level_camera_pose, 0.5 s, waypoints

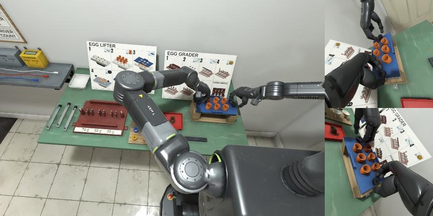R 439 706 549, 0 100 1, -60 -1 80, 30, tips 15 25 124, 24 69 125, 6 69 125, -10 40 64, -21 39 59. L 240 706 564, -1 100 0, -96 -1 -27, 30, tips 15 -24 124, 23 -69 125, 6 -70 126, -10 -41 64, -22 -39 58. Base. Camera 842, 4 81 58, 100 -4 0
R610677387500600501440499580030t500500500i500500500m500500500r500500500l500500500 L560676391499600500404499473030t500500500i500500500m500500500r500500500l500500500 B500500500

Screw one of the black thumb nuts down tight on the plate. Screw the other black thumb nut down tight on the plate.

R610677388500600501413499549030i501499501r500500501l500499499 L560677391499600500424499435030r500501502l501500501
